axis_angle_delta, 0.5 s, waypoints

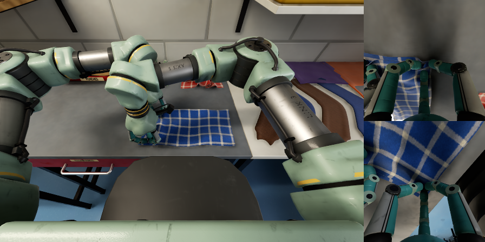R 345 117 792, 0 1 -100, -100 8 0, 7, tips 0 -12 142, 10 4 143, -11 6 143. L 469 115 792, 1 0 -100, 88 48 1, 17, tips 0 19 144, 13 -8 143, -13 -8 143. Base. Head 0 52. Camera 99 1 1207, 62 0 -78, 0 -100 0

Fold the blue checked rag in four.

right position: 0.0 0.0 -0.3; rotation: -0.46 0.89 0.03 0.3; gripper: 5.3; thumb: 0.0 -2.2 0.5; index: 1.8 1.3 0.5; middle: -1.7 1.1 0.4
left position: 0.0 0.1 -0.5; rotation: 0.29 0.96 -0.03 0.3; gripper: 4.6; thumb: 0.0 0.9 0.3; index: 1.3 -0.7 0.5; middle: -1.4 -0.7 0.4
base: 0.0 0.0 0.0
